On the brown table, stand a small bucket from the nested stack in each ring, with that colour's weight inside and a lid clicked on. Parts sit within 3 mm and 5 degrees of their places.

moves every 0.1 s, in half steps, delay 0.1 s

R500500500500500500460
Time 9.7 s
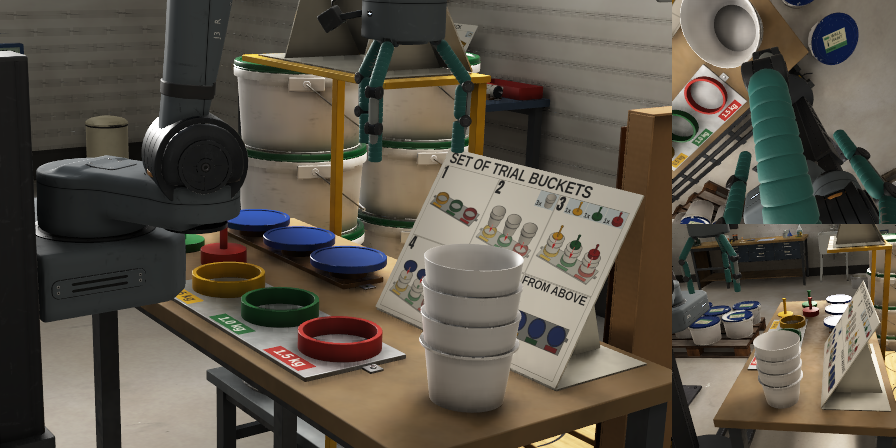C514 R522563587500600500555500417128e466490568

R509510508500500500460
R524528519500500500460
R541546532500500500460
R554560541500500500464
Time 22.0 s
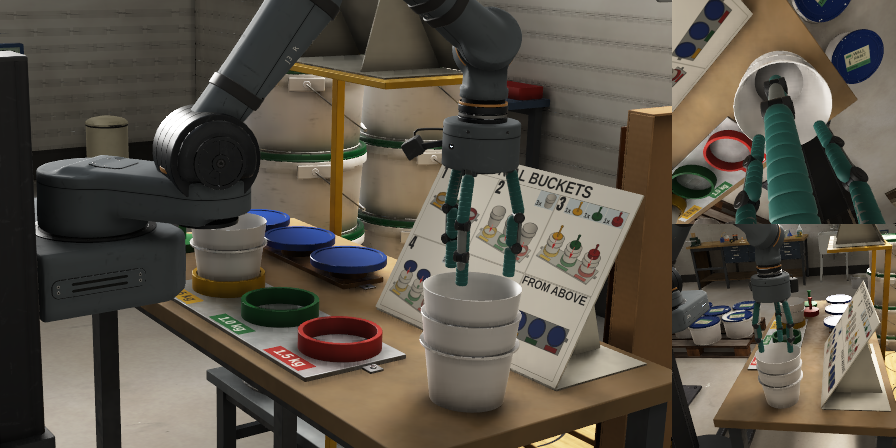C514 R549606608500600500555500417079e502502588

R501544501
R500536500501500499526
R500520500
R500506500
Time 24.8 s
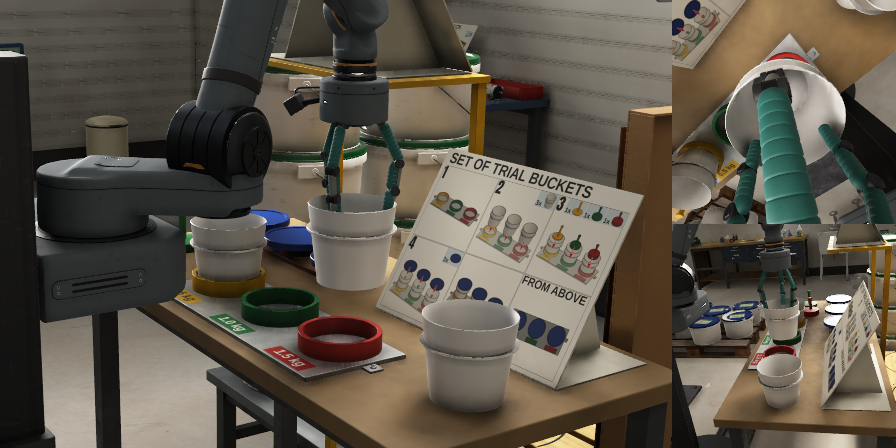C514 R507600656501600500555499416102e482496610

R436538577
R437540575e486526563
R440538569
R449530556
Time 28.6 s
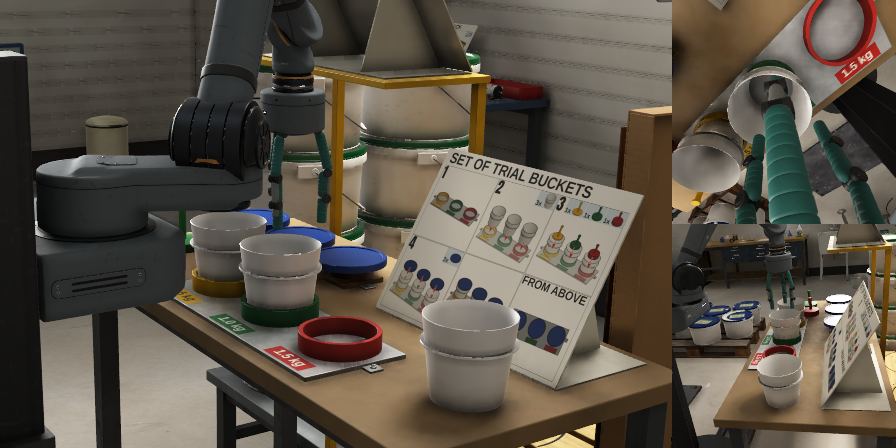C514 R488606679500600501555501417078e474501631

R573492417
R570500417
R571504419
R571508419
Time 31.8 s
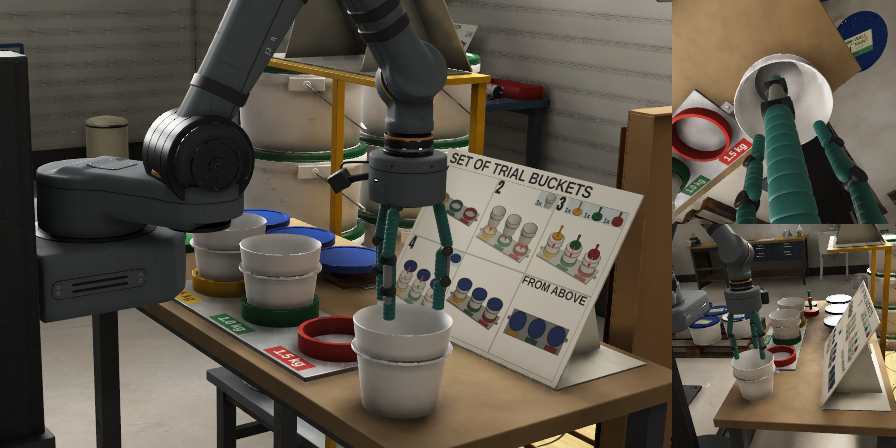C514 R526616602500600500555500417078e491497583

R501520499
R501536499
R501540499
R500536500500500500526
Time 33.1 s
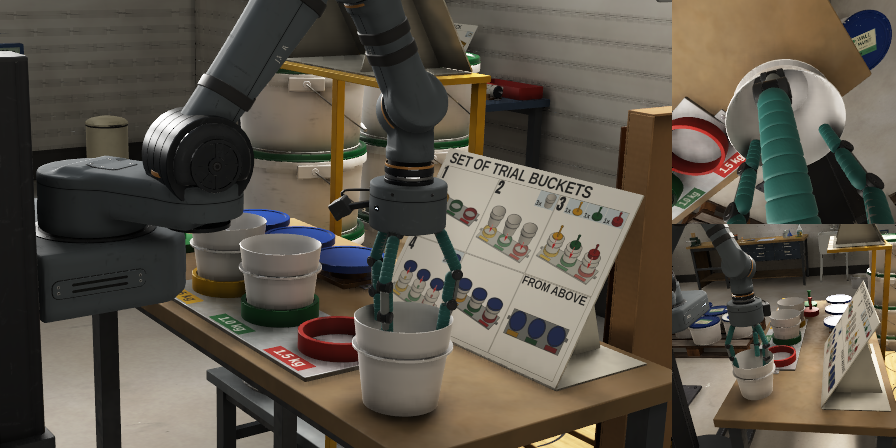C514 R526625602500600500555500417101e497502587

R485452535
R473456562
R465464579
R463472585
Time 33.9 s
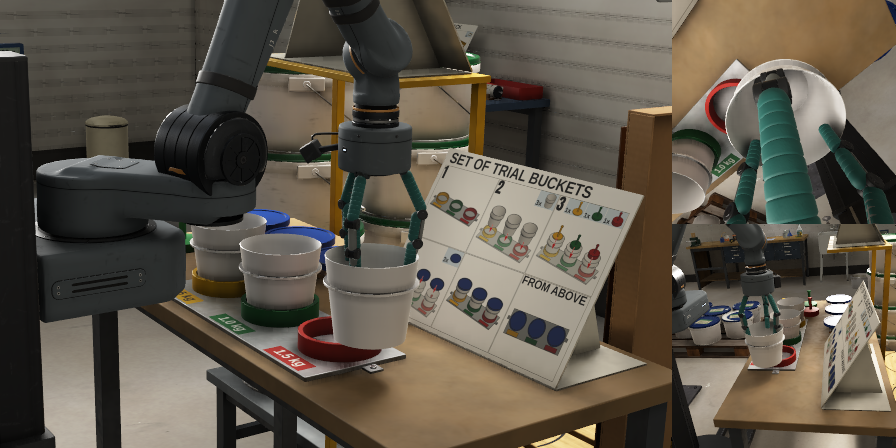C514 R515611628500600499555499416101e485496596

R473510562
R482518543
R492514520
hold
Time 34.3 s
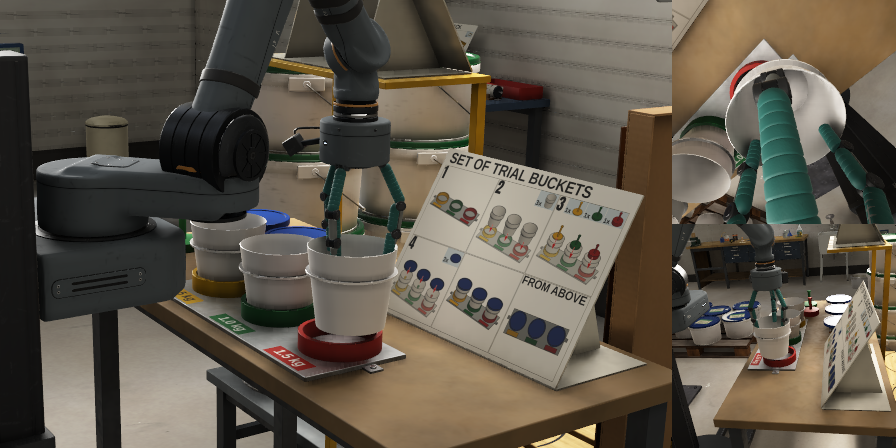C514 R509612642500600499555499416101e484497606

hold
hold
hold
R495502514
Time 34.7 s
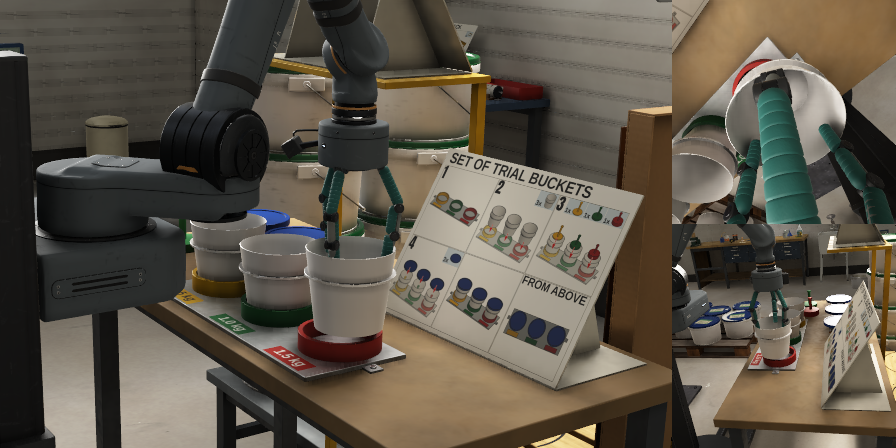C514 R509613642500600500555500416101e484498607

R490504529
R486516536
R487530535
R492538520
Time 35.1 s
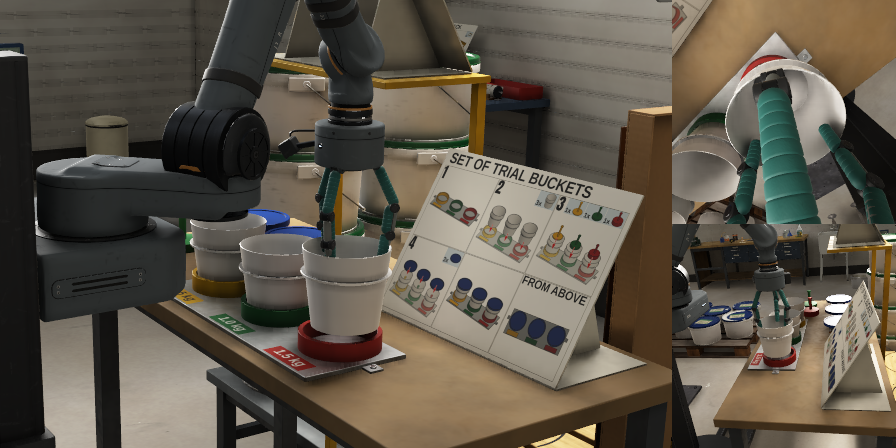C514 R507614647500600500555500417101e485499611

R498540509
R500532500
R500522500
R500510500
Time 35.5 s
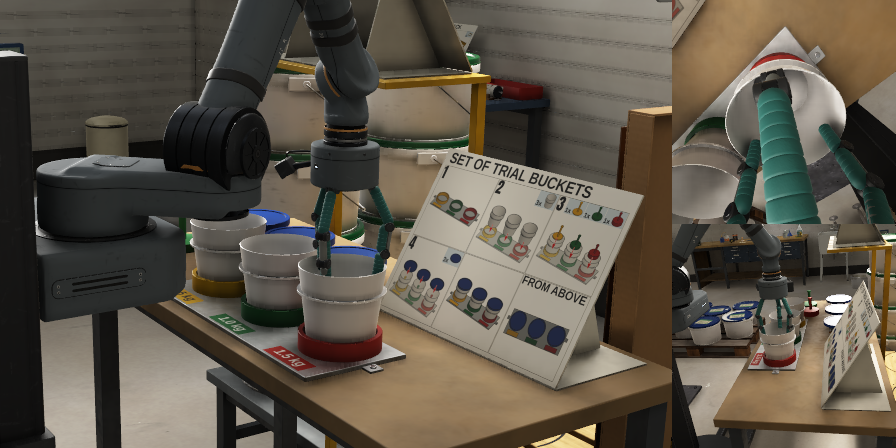C514 R506623650500600499555500416101e487503617

hold
hold
R499500499500500500490
R500500500500500500490
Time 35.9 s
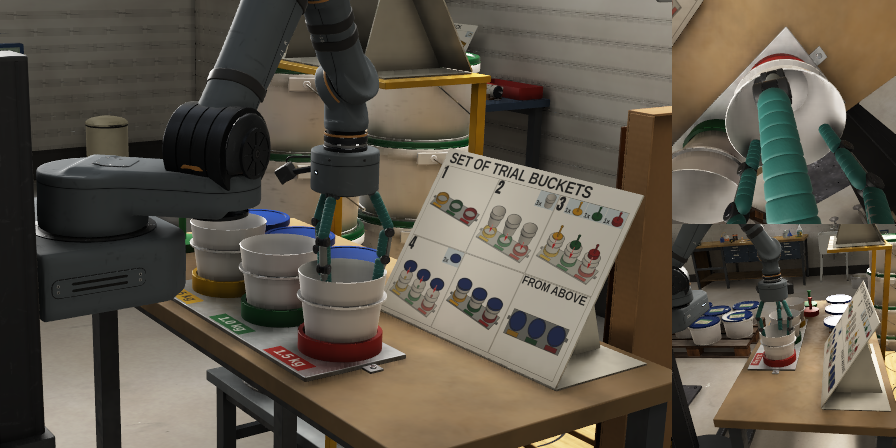C514 R506624650500600500555500417101e487503618

R500500500500500500490
R500500500500500500490
R500500500500500500490
R500500500500500500488
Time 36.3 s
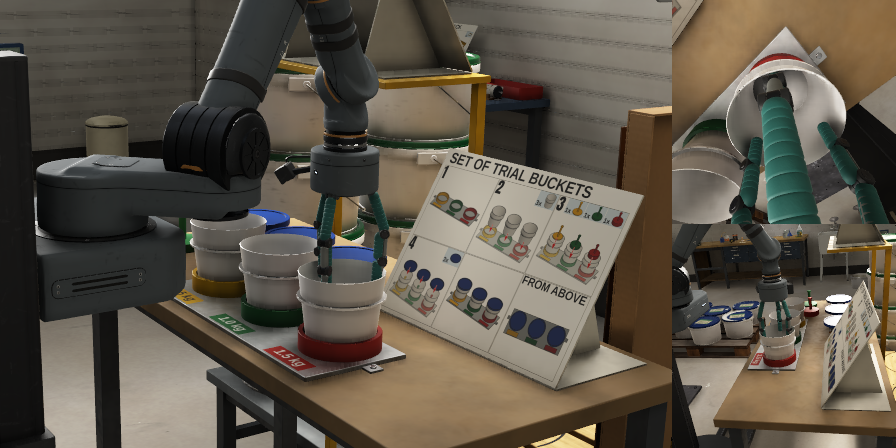C514 R506624650500600500555500417086e487503618

hold
hold
hold
hold
R500484500500500500467
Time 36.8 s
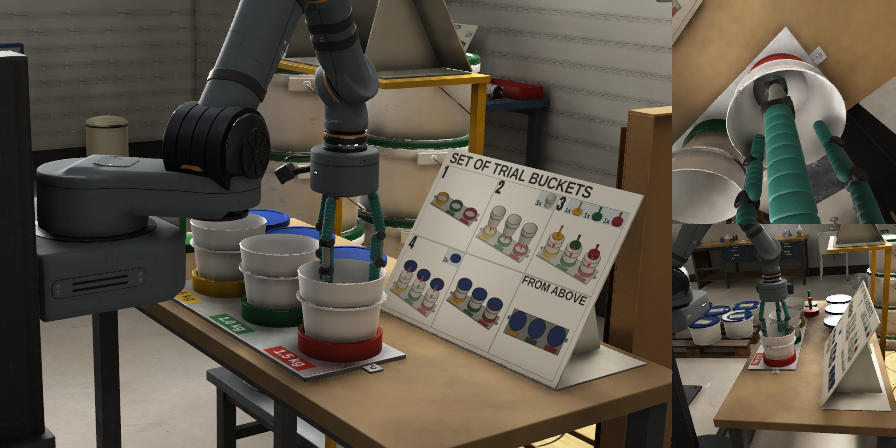C514 R506624650500600500555500417078e487503618

R500466500
R500452500
R500446500
R500454500
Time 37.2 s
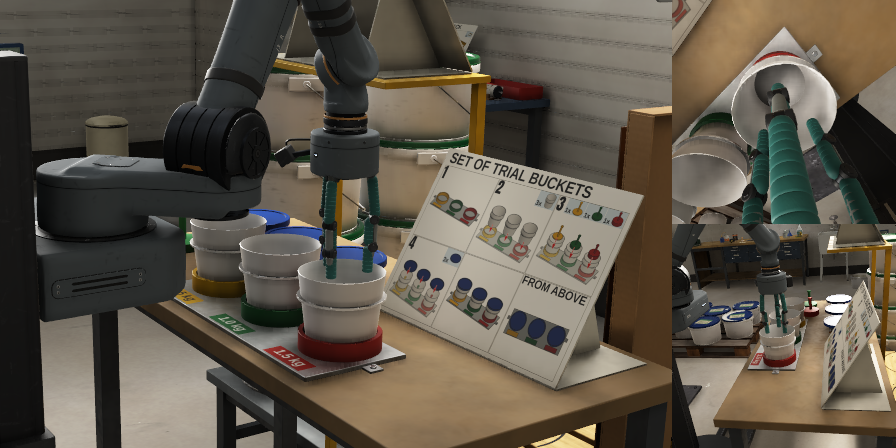C514 R506616650500600500555500417055e485500614

R499468499
R500484500
hold
hold
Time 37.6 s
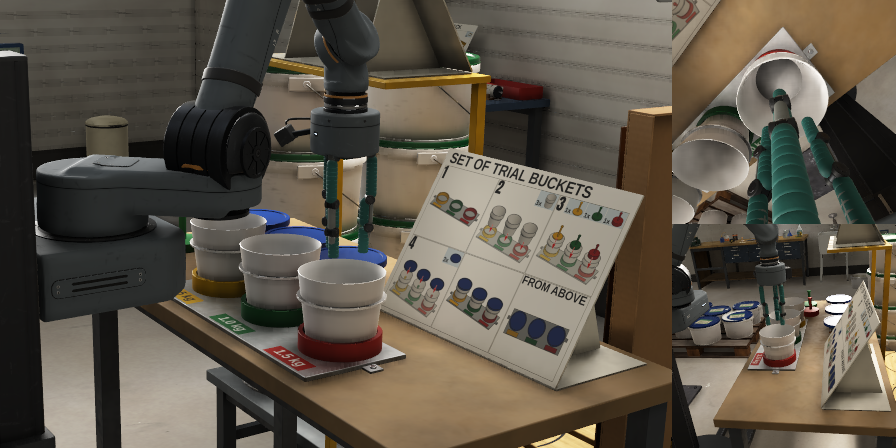C514 R506610650500600500555500417045e483497610

hold
hold
B500504500
B500512500
R499500501 B500521500
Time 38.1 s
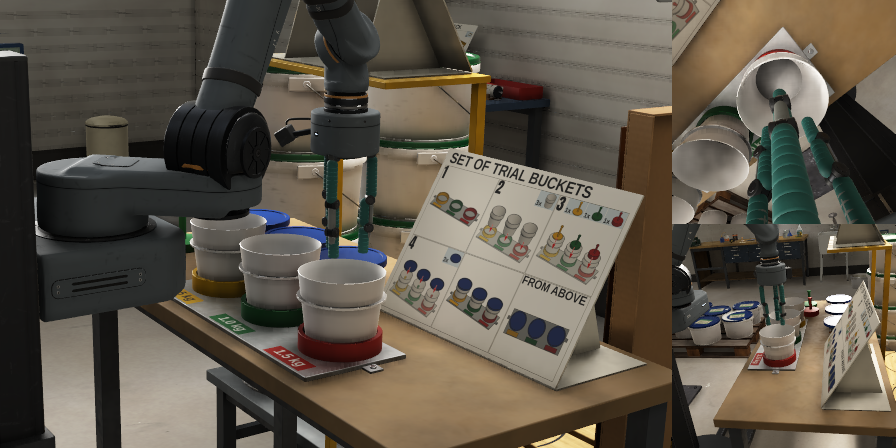C514 R506610650500600500555500417045e483497611

B500530500
B500538500
B500545500
B500551500
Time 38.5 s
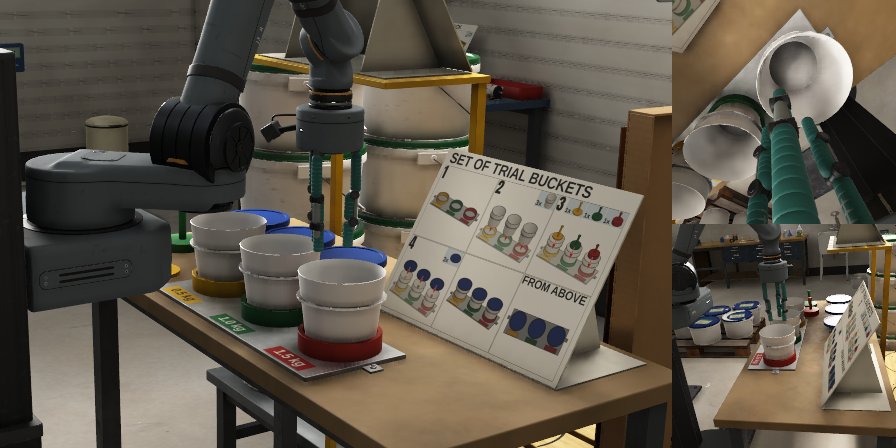C514 R499610660500600500555500417045e476497621

B500556500
R499500501 B500561499
B500566499
B500568500
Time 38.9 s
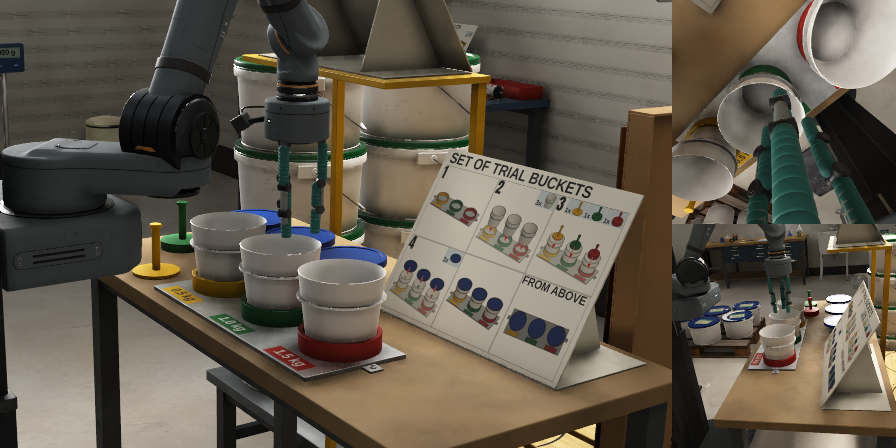C514 R486610680500600500555500416045e462497641

B500569500
B500571500
B500570500
B500568500
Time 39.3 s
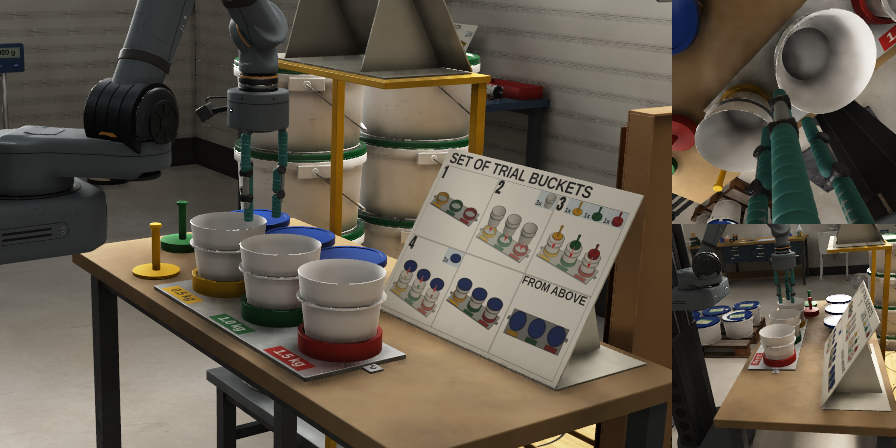C514 R469610705500600500555500416045e446497666

B500565499
B500562499
B500557500
B500552500
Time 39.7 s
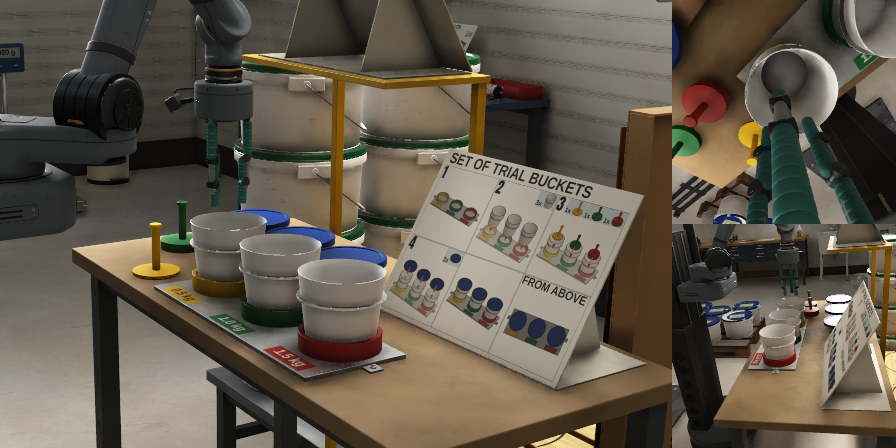C514 R453610729500600500555500416045e430497690

B500544500
B500537500
B500530500
B500522500
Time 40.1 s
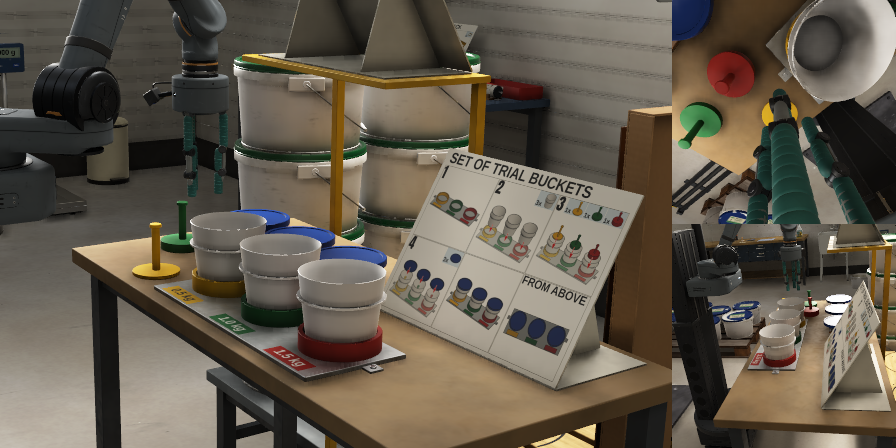C514 R442610746500600500555500416045e419497706

B500513500
hold
hold
hold
